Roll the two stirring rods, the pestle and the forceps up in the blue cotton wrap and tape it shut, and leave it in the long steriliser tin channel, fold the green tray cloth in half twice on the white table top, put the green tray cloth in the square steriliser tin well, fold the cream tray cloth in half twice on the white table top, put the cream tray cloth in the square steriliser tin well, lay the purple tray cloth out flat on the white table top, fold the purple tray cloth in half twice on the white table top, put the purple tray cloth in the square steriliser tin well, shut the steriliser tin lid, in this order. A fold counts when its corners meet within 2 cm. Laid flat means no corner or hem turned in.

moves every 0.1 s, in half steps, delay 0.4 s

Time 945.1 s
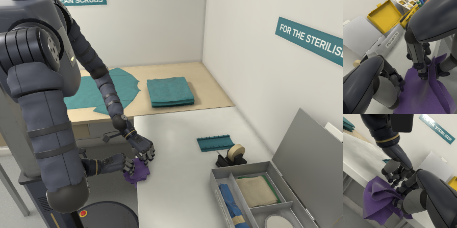C534 R452680419553582522575442532001t515534625i522551626m503550626r487547622l472549609e436612339 L469683429527594478428534560000t521455581i517452625m506456574r490460567l478461560e406613519

L485506491
L489512495
L494516497
L498514498
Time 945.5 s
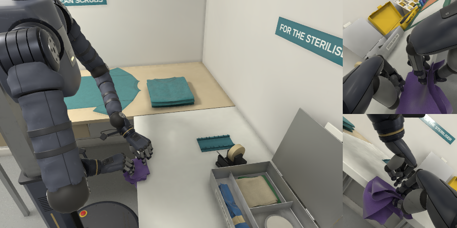C534 R452680419553582522575442532001t515534625i522551626m503550626r487547622l472549609e436612339 L466679427527594478428534560000t521455581i517452625m506456574r490460567l478461560e406612521

L498514498
L500512498
L500506500
hold
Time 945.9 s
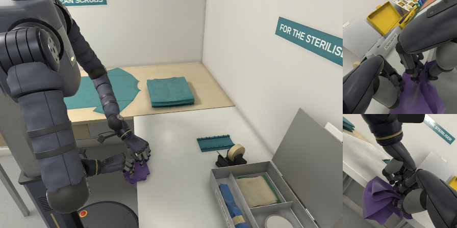C534 R452680419553582522575442532001t515534625i522551626m503550626r487547622l472549609e436612339 L464682426527594478428534560000t521455581i517452625m506456574r490460567l478461560e403613519

hold
hold
R506500503 L506502501
R515500505 L514500503
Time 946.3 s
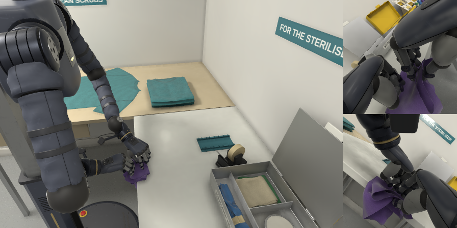C534 R452680419553582522575442532001t515534625i522551626m503550626r487547622l472549609e436612339 L464684426527594478428534560000t521455581i517452625m506456574r490460567l478461560e402614518

R517500506 L519500504
R517500506500502500500 L517500506e521492504
R517502506 L517500506e521492504
R517502504 L517500506e514494503
R515500505 L515500505e512496501
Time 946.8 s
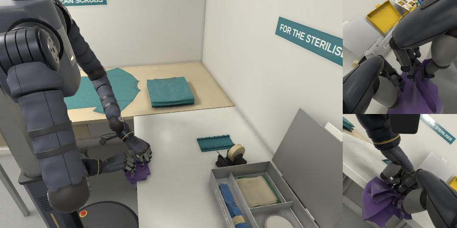C534 R454680420553582522575442532001t515534625i522551626m503550626r487547622l472549609e437612339 L466684427527594478428534560000t521455581i517452625m506456574r490460567l478461560e403614518

R513500505 L515498505e510496501
R508500503 Le506498501
hold
R500500500500502500500 L500500500
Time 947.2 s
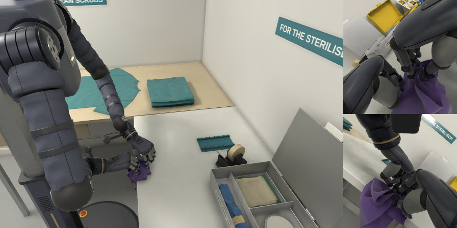C534 R458680421553582522576442531001t515534625i522551626m503550626r487547622l472549609e438612340 L470684428527594478428534560000t521455581i517452625m506456574r490460567l478461560e407613518

hold
hold
hold
hold
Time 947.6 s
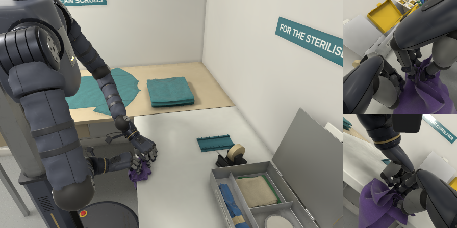C534 R459680422553582522576442531001t515534625i522551626m503550626r487547622l472549609e439612340 L471684428527594478428534560000t521455581i517452625m506456574r490460567l478461560e408612518

hold
hold
R494500497
R485500495e500500500
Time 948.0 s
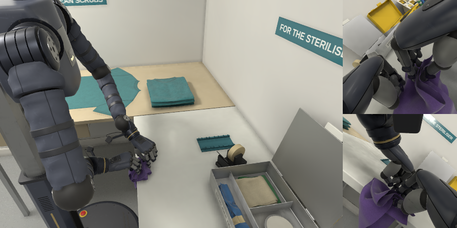C534 R459680422553582521576442530001t515534625i522551626m503550626r487547622l472549609e439612340 L472684428527594478428534560000t521455581i517452625m506456574r490460567l478461560e408612518

R481498494
R483498496
R483500494
R481498494
R483498494
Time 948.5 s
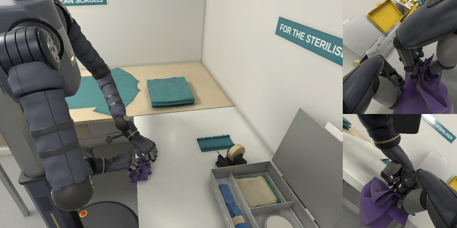C534 R458680421553582521576442530001t515534625i522551626m503550626r487547622l472549609e439612340 L471684428527594478428534560000t521455581i517452625m506456574r490460567l478461560e408612518

R485500495
hold
R496500500
hold
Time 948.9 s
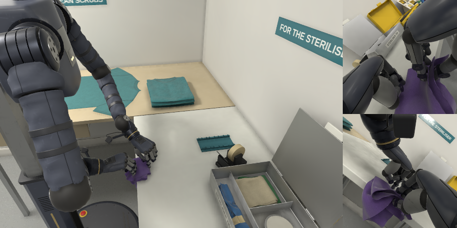C534 R454680420553582522576442530001t515534625i522551626m503550626r487547622l472549609e437612340 L471684428527594478428534560000t521455581i517452625m506456574r490460567l478461560e408612518

hold
hold
L498494500498500498500
L498488500496500496500
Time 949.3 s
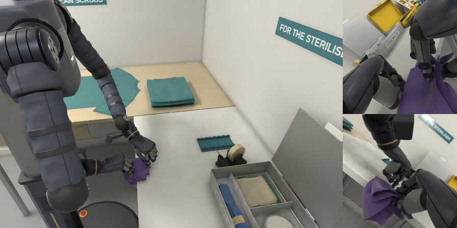C534 R452680419554582521576442530001t515534625i522551626m503550626r487547622l472549609e436612339 L471684428527594478428534560000t521455581i517452625m506456574r490460567l478461560e408612518

L498486500495500494500
L498486502495500492500
L496486502493500493500
L496486500493500493500
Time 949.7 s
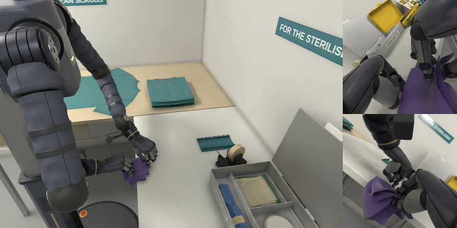C534 R452680419553582521576442530001t515534625i522551626m503550626r487547622l472549609e436612339 L471683428527594478428535560000t521455581i517452625m506456574r490460567l478461560e408612518

L494490499495500492500
L490494497493500493500
L485496495493500493500
L481500496493500493500
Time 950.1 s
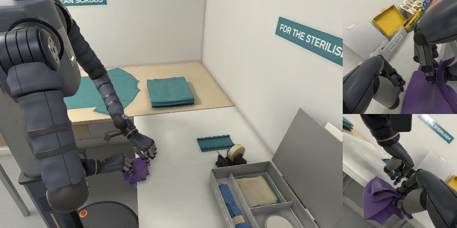C534 R452680419553582522576442530001t515534625i522551626m503550626r487547622l472549609e436612339 L471680429531591474430541558000t521455581i517452625m506456574r490460567l478461560e402614519

L483498494493500491500
L483502494495500492500
L485506495495500492500
L488514499
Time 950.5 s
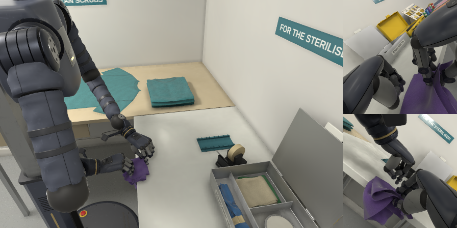C534 R452680419553582522576442530001t515534625i522551626m503550626r487547622l472549609e436612339 L469679428536588469432547557000t521455581i517452625m506456574r490460567l478461560e393616517

L488522501
L496516500e477502454
L500516502
L500516500
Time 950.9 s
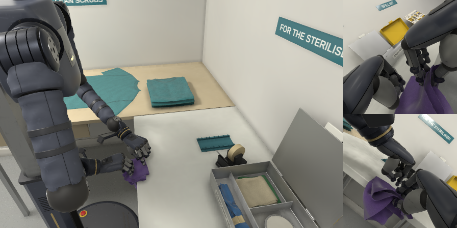C534 R452680420553582521576442530001t515534625i522551626m503550626r487547622l472549609e436612339 L466679426541584465436554554000t521455581i517452625m506456574r490460567l478461560e376620504

hold
hold
hold
hold
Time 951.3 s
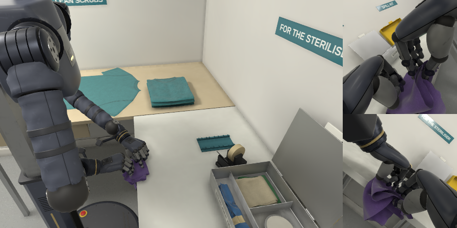C534 R452680419553582521576442530001t515534625i522551626m503550626r487547622l472549609e436612339 L464683427542584465436554554000t521455581i517452625m506456574r490460567l478461560e369621493

R504500502 L504500504
R508500503 L510500503
R510500503 L512500503
R508500503 L510500503
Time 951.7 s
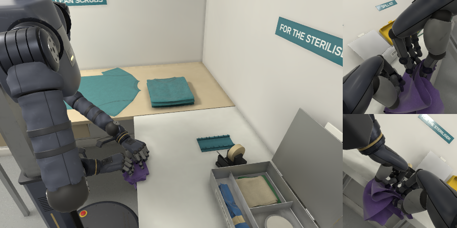C534 R452680419553582522576442530001t515534625i522551626m503550626r487547622l472549609e436612339 L464684427542584465436554554000t521455581i517452625m506456574r490460567l478461560e368621492

R508500503 L511500505
R508500503 L510500503
hold
hold
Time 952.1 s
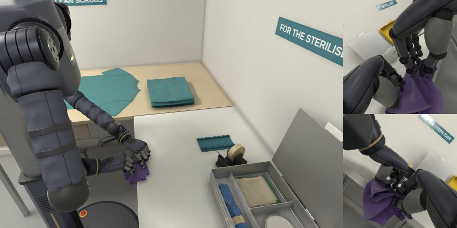C534 R453680420553582522576442530001t515534625i522551626m503550626r487547622l472549609e436612340 L466684427542584465436554554000t521455581i517452625m506456574r490460567l478461560e370621492

hold
hold
hold
hold
